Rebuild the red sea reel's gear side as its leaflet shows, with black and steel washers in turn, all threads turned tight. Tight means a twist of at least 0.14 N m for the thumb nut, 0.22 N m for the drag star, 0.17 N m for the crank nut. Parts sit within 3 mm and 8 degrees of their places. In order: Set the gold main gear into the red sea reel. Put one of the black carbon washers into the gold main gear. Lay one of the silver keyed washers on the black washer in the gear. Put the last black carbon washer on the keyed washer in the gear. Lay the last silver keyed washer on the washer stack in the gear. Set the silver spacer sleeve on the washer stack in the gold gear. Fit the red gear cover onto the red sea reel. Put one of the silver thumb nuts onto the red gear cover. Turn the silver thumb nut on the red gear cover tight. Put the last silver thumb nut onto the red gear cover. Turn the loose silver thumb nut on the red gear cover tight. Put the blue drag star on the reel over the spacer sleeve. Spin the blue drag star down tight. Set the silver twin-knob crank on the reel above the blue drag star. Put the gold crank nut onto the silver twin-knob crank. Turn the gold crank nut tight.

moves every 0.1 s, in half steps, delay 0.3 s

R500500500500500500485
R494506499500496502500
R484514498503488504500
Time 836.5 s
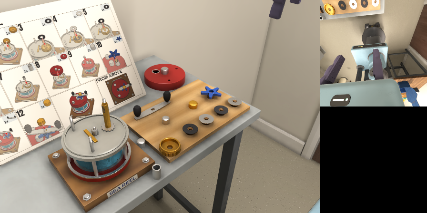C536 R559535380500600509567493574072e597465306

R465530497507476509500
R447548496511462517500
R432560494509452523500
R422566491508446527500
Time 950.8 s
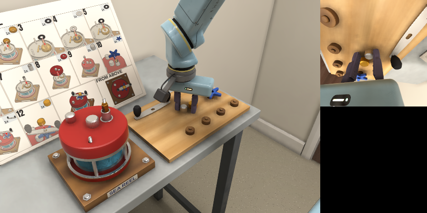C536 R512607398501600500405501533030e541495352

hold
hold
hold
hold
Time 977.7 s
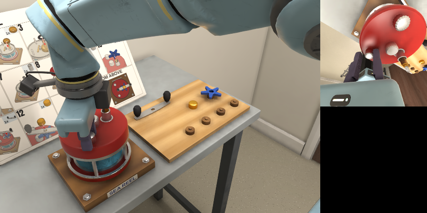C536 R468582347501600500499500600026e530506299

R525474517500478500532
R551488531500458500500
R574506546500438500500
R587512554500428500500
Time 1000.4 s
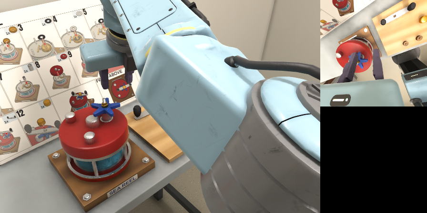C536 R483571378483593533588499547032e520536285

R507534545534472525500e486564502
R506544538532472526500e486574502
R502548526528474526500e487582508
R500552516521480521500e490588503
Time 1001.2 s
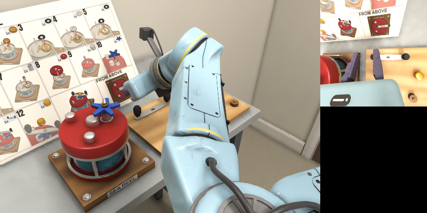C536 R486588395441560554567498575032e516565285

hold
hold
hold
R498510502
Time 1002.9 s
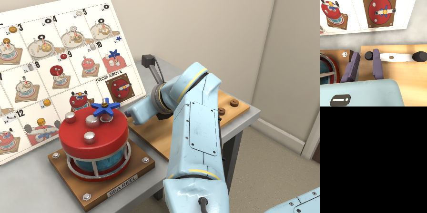C536 R486601395440559554566498575027e516578285

hold
hold
hold
R500486502
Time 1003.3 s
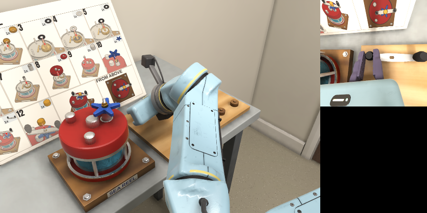C536 R486601394440559554566498575018e516578285

R500468502
R498442498
R497420494
R492408485
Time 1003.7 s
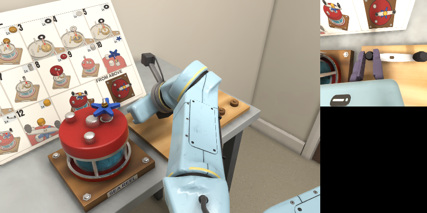C536 R486598395440559554566498575018e516574285

R486402476502500500500e513424476
R478408461e521440464
R470418446e527454453
R461438431e532474445
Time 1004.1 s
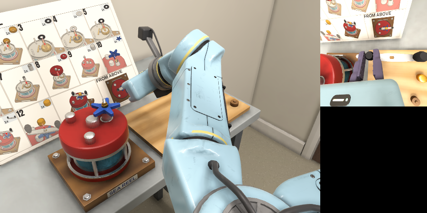C536 R484579392440559554566498575018e517557283

R454456420e535488440
R451470414e535504440
R453478414e534514444
R453486416502498502500
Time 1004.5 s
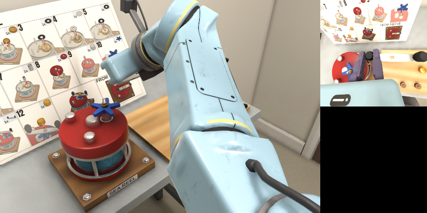C536 R476565377440559554566498575018e524550271

R458492425
R472506450
R486516474
R495512493
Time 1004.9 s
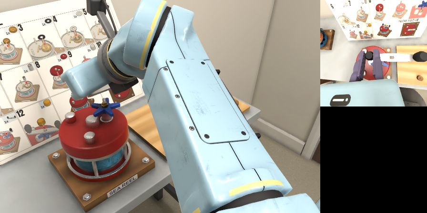C536 R466561360439558554565498576018e531554261

R498504498
hold
hold
hold
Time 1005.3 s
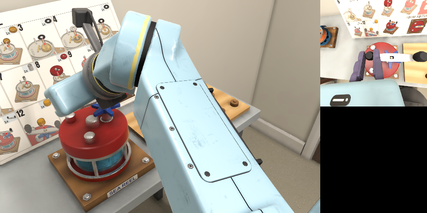C536 R464564357439558554565498576018e532556259

hold
R500502500
R500504500
R500508500
R500510500
R500512498
R500510498
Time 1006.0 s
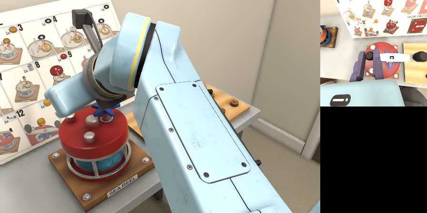C536 R464565357439558554565498576018e532557259

R500510500
R500510500
R500510500
hold
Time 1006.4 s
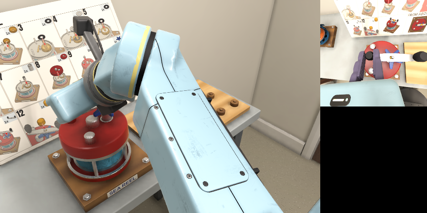C536 R464567356439558554565498576018e532559259

hold
R500502500
hold
R500502500500500500510
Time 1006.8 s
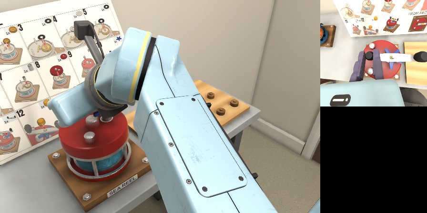C536 R464568357439558554565498576018e532560258

R500502500500500500509
hold
hold
R500498502
R502492502
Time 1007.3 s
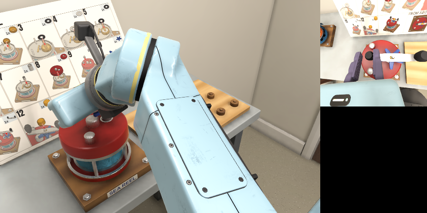C536 R464568357439558554565497576027e532560258

R505486503
R509482503498494498500e499476504
R516482502495484495508e499460506
R533496503493470491500
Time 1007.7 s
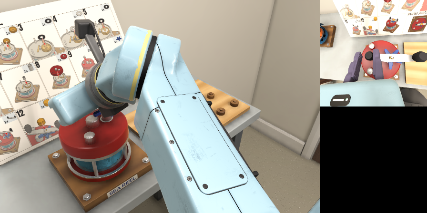C536 R464567357439558554565497576027e532559259

R545514505492460487500
R554524506491452483500
R557526504491450481500
R561526505493446479500
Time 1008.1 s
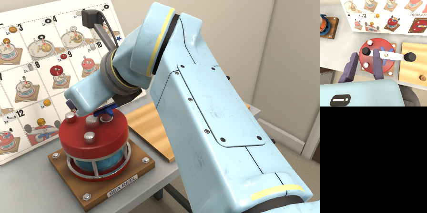C536 R471566357434564538548498588035e532546261

R562528507494444477500
R560528511496442476500
R563526515500440476500
R562526521502440475500
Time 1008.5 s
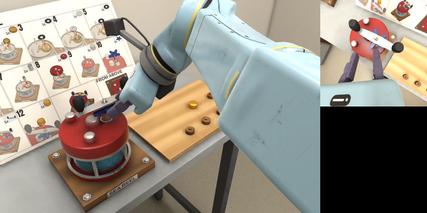C536 R484572358435576508510498599035e532521274

R560530525506438475500
R558530534508436474500e497462589
R556530538512434474500
R554532549515434478500
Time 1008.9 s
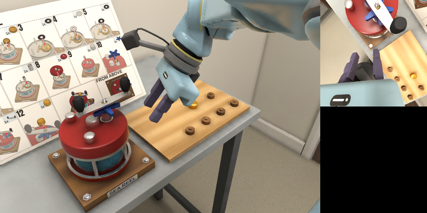C536 R497578362451586483465499594035e533504295

R549532555517432479500
R541532569521430481500
R534532576524430484500e480518554
R529534583527428488500e479524548
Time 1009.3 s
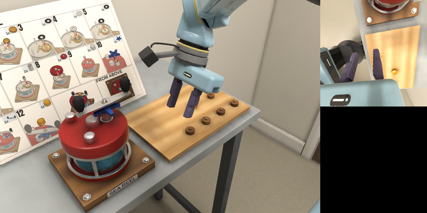C536 R510586374481595475420500559035e532500313

R526534589529426492500e482522545
R521534584528432496500
R517534574526440498500
R512534551518458499500
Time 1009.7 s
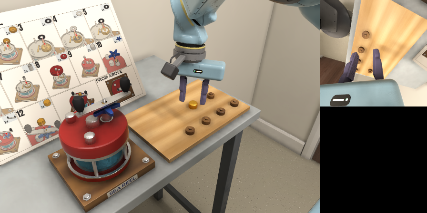C536 R515592389498599486401500515035e528504324

R506528525510478500500
R501518510
hold
hold
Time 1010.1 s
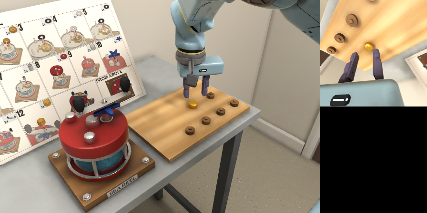C536 R518599401501600499402501482035e526507331

hold
R500510500
R500520500
R500528500
R500530500
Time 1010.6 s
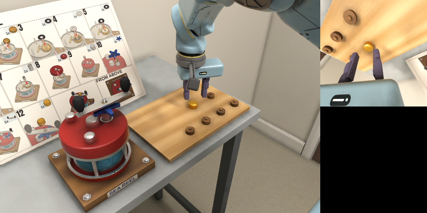C536 R518600401501600499402501482035e526508331

R502524500
R502514502
R502506502
Re495506497
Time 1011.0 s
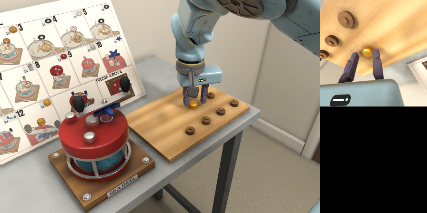C536 R518606401501600499402501482035e524511333

hold
R500500500500498500465
hold
hold
